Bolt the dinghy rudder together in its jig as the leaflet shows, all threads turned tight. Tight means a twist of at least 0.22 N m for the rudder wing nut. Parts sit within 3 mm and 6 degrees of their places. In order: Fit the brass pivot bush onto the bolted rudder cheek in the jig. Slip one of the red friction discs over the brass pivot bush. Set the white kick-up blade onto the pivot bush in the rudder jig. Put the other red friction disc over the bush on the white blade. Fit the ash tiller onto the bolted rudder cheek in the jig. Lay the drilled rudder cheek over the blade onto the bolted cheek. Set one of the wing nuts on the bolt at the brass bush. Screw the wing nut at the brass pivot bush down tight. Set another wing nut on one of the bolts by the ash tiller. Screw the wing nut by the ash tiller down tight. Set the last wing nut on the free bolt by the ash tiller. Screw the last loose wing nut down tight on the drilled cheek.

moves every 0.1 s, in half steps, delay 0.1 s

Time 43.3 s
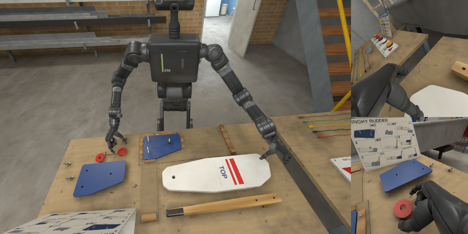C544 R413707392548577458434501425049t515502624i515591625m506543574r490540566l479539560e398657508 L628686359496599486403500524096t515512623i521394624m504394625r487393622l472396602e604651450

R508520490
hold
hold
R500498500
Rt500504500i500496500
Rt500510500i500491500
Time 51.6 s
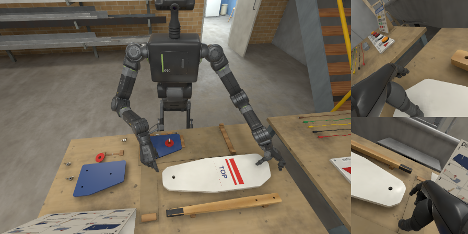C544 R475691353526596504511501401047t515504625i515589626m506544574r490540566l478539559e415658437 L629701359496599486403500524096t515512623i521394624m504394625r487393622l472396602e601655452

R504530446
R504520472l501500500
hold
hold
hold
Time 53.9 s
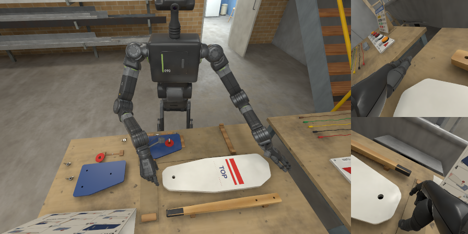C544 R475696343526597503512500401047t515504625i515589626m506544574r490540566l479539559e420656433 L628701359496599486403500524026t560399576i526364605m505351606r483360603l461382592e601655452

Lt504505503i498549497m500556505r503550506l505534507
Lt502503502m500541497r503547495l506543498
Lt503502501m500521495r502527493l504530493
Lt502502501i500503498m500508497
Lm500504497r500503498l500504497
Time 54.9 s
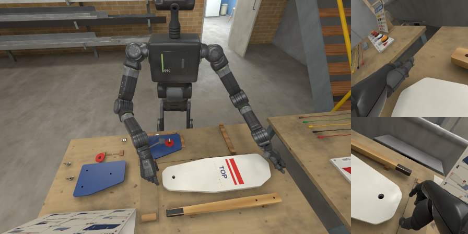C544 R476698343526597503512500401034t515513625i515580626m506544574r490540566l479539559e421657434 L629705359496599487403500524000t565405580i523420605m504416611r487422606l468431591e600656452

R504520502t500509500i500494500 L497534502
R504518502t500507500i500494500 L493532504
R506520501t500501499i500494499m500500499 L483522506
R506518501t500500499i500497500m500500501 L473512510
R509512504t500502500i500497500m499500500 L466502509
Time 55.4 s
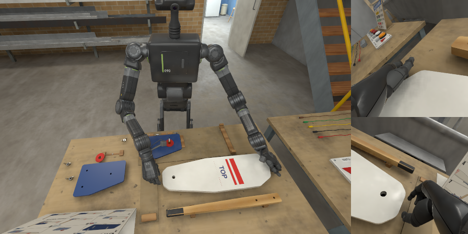C544 R478704343526597503512500401018t515523624i515568625m506544574r490540566l479539559e423658434 L627713360497599486403500523000t565405580i523420605m504416611r487422606l468431591e597658452

R509506504t501507499i501495499m500500498r500500498l500500498 L468498508e497506507
R507500503t500499501i500501500m500501500r500500501l500500501 L480496505
Rt500499500m500500501r500500501l500500501
Rt500498501r500500501l500500501 Li500503499l500501500
Ri499502500 L496494500
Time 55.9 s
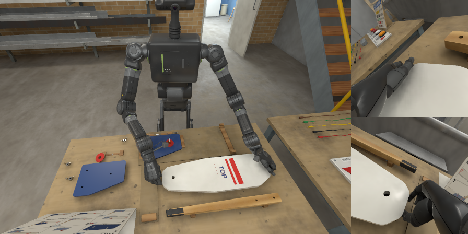C544 R479705343526597503512500401017t514524624i515569625m506543574r490540566l479539560e424659434 L622714362497599486403500523000t565405580i523418605m504416611r487422606l468431591e596659454

R501498502i499502500
R507498503t501500500 L490494499i500504499
R511498503 L485494498l501501500
R514500503t502500500i500501500 L482494497
R515500505t504500500 L482492497i499504498l501503499
R518498506 L481494496
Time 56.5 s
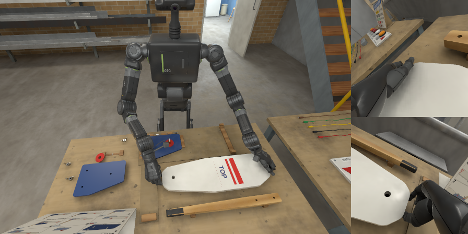C544 R480705343525597503511500401017t512524624i514570625m506543574r490540566l478539560e425659434 L621714362497599487403500523000t565405580i523418606m504416611r487422606l468429591e596659454

R519498504t505500500 L481494496i500505498l501505499
R520498506i501500500 L480494494l502506499
R522498505t506499500 L480494494i500506498
Rt507499501 L480494494499500498500l502507499
R522498505t505500500 L478496495i500506497l502508499
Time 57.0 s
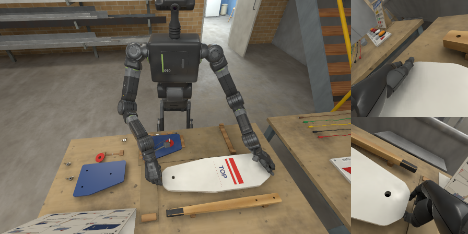C544 R480706343524597503510500401017t512524624i514570625m506543574r490540566l478539560e425659434 L620714362497599487403500523000t565405580i523418605m504416611r487422606l467427591e596659453

Rt504505500i502495500m500500498r500500499l500500499
Rt504507499i502493499m500500497r500500497l501500497 Ll502509499
Rt504507499m500500497 Ll502510499
Rt503504500m500500497r500500497l501501497 Ll502506498
Rt503500500i501496499m500500497r500500497l500500498 Lt502502503l501504498
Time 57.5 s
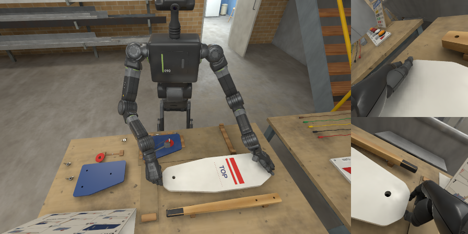C544 R481706343524597503510500401013t512529623i514569625m506544572r490540563l479539557e425659434 L620714361496599486403500523000t563403578i523420603m504416611r487421606l469434591e595659453

R521496508i501497500m500500497r500501498l500501498 L482494497t502503503i501504500
Rt503498500m500500499 Lt502503503
R523498507i501497500m500500501r500501501l500500501 L481496496t501503503l501502499
R524498509i501498500m500500502 L479496497t502504503i501504500l501501499
Rt503498501m500500502r500500502l500499502 Lt502504504
Rm500500502 Lt503504504i500504500l500500499
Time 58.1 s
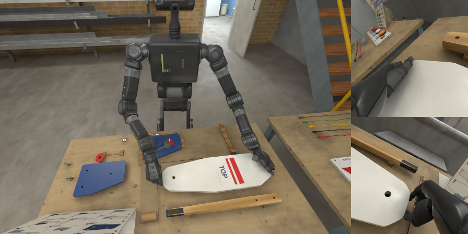C544 R481706343524597502510500400013t512528623i514570625m506543571r490541563l478539557e426659434 L619713361496599485402500522000t563403578i524419604m504416611r487421606l469434591e595660454

Rt503497501l501500501 Lt503504504i500504500r500502500l500500499
Rm500500502r500500501 Lt503505505l500499500
Ri501498500l500500501
Rl500500501 Li500505500
R524496509r500500501 L481496496t504506505l500500499
R524486509 L479486497r500503500
R523472507 L479472497t504506505l500499499
R523456507 L481458496
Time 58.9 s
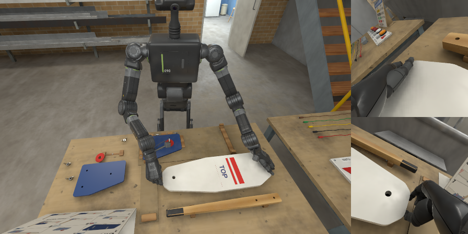C544 R481704344523597503510501400014t511528624i514571626m506543572r490541565l479539558e425659434 L619711361496599486402499521000t565405581i523418606m504416611r486421606l468432590e595659454

R522442505 L481450496i501507498
R522438505 L479446497
R521436503 L479444497l501500500
R522440505 L480448494t501502502r501504500
R522446505 L481454496501506497500i500507497l500500501
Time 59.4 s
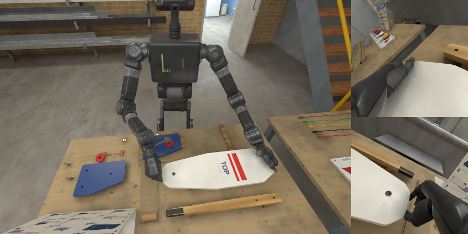C544 R481692344523597503509501400014t511528624i514571626m506543572r490541565l479539558e424657432 L619700361496599486402499521000t566406581i523418606m504416611r486421606l469431591e598658453

R522462505 L481470496i500508497
L480484498501504497500t501501501
hold
L479494497t500501501
R521490511 L480494498t500501501
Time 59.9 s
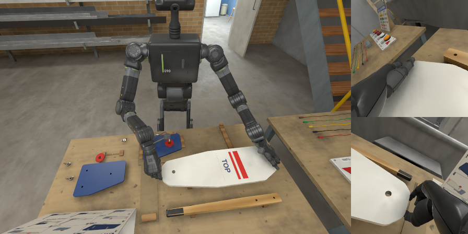C544 R481689343524597503509501400014t511527624i514571626m506543572r490541565l479539558e423656431 L619696361495599486402498522000t566406581i523418605m504416611r486421606l468431591e598657453

R520490528 L477496516i501508497
R517488550495496496500 L476496541498504497500t499500501
R512488573 L474496564l501501499e517508562
R512488587495494496500 L474496575495504496500r501504499
R509490594495494496500 L474498580
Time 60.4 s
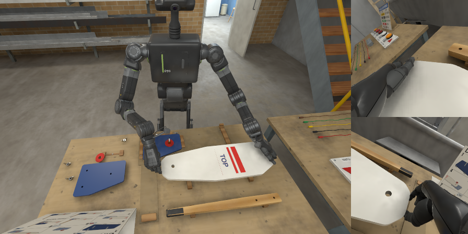C544 R479688355523597501509499400015t511527624i514572626m506543572r490541565l479539558e418661440 L618697373495599484402499522000t566405580i523419604m504416611r487421606l469432591e602659465

R509490594 L474498582496506498500t498500501
R506492593497496495500 L474496582t498499501i500508498
R506492593494496494500e466512563 L475498581498504497500e510492584
R506492593e465508564 L475498581498504497500t498499501r501503501e508486585
R506490593497494495500 L476496583496504498500t499500501e503484588
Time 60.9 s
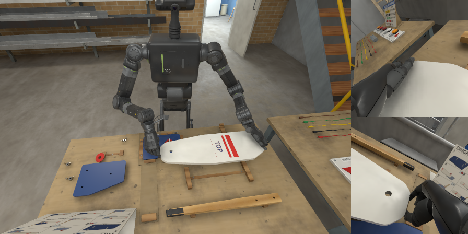C544 R476688378523597497508495400015t511527624i514571626m506543572r490541565l479539558e409665457 L615697394495598481403499523000t565404580i523419604m504416611r487422605l469432591e604657488

R503490592495494496500 L478496582t497500501i500508499l499500500e496482588
R504492589 L477498580498504497500e493478584
R504494582498496497500 L479498572498504497500e492476578
R505494572498496497500 L481498564498504497500t500501501e489478570
R506494560 L481496549e488480557
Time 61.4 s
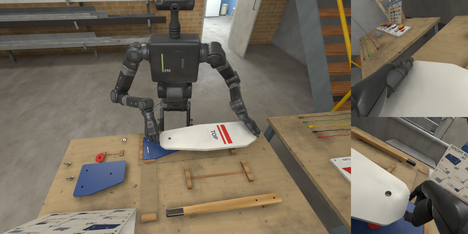C544 R474687398523597494509492401015t511527624i514571626m506543572r490541565l479539558e402665473 L613698414494597478403499523000t563404580i523420605m504416611r487423606l468432591e603651509

R505494546498496497500 L481494538498504497500e490482544
R508494528 L484494519r501502499l501499500
Lt501501501
Lr501501499
hold
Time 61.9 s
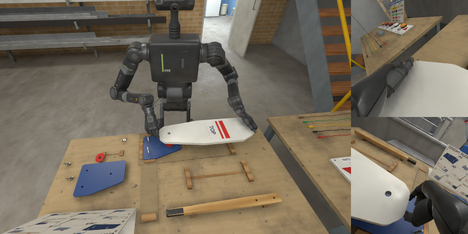C544 R473687405522597494509492401015t511526624i514571626m506543572r490541565l479539558e400664479 L612698420494597477403500523000t564404580i523420605m504416611r487423605l468431591e601649516

R512496500 L488496496r500501500
R511504498500496496500 L489502493502502496500
R511514495501496494500 L488512491504502495500t501501501
R512522497502496496500 L488518491r500501501l500501500
R513524499 L489522493502504496500
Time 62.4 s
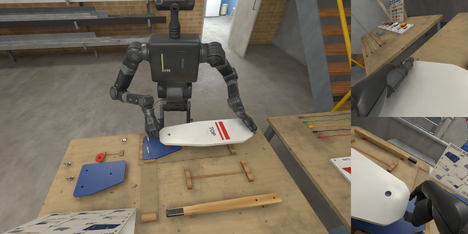C544 R473691404523597495509493401015t511526624i514571626m506543572r490541565l479539558e400664479 L612701420495598479403500523000t564404580i523420605m504416611r487422606l468431591e601650514

R513524502 L487524494t502501500i501507499
R511522503 L488524496r501501500
R512522504 L488522496
R513520502 L488520496i500506498
R513512502 L487512494
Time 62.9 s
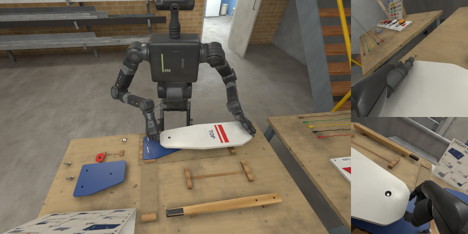C544 R473698404523597495509493401015t511526624i514571626m506543572r490541565l479539558e400664481 L612708420494598479403499523000t565404579i524420605m504416611r487422606l468431591e599652514

Lt501502501
Lr500501499
Ll500500499
hold
R511498503 L488498496
R511502503 L487502494t500501501e501500497
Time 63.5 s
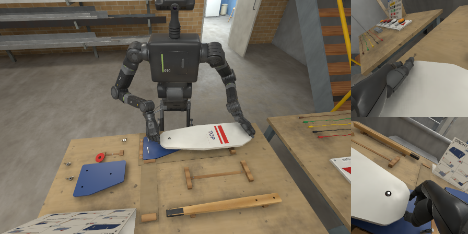C544 R474699404523597495509493401015t512526624i514571626m506543572r490541565l479539558e400664482 L612709420494598479403499523000t565405579i523419605m504416611r487421605l468431591e598652514

R511506503 L487506494l500501500
R511506503 L487506494
R513506502 L488506496t500500502r500502500
R513504502 L488506496i500506499
R513504502 L488506496r500502501
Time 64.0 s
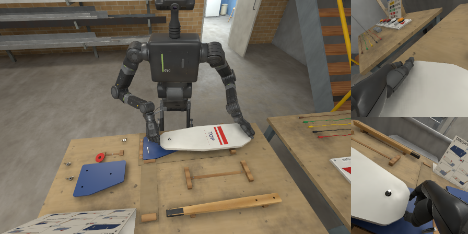C544 R473702404523597495509493401015t512526624i514571626m506543572r490541565l479539558e401664483 L612712419494598479403499523000t565404580i523419604m504416611r487422605l468431591e598652513

R513506502 L488506496t500501501
R513506502 L488506496t501501501
R513504502 L487506494
R513504502 L487506494t501502501l501501500
R513506502 L489506493
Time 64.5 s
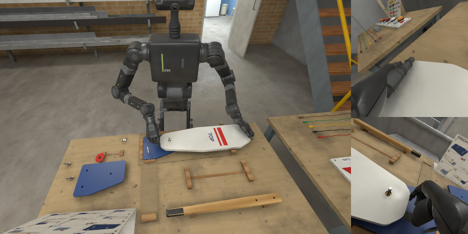C544 R473704404523597495509493401015t512526624i514571626m506543572r490541565l479539558e401664483 L612714419495598479403500523000t565404580i523419605m504416610r486422606l468432591e597653513

R513506502 L488508496t503503501
R499496498500500500500 L497498499500500500500t500501501r501501500
Lm501499502
Lm500499502
Lt499500500m500499503l500499500
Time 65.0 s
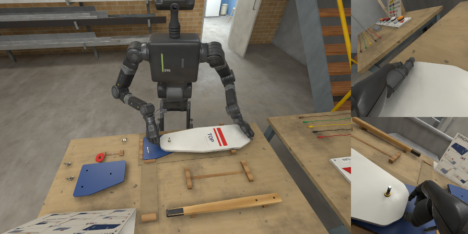C544 R473705404522597495509493401016t512525624i515570626m506543572r490541565l479539558e401664484 L613714420494598479403499523000t565405581i523422604m505417610r487423606l469432591e597653513

Lt499499500m500498503
Li500502499r500499500
R502490499i501499499 L502500496t500499499
R496462498t502494501i500504500m500500501l500500501 L525500494i501501500m500497502
R488432496t502486501i500513501m500500502r500500501 L547492492l499500500
R470418490501494502500t502482500i500517500 L550460493i501499500m499495503e537472498
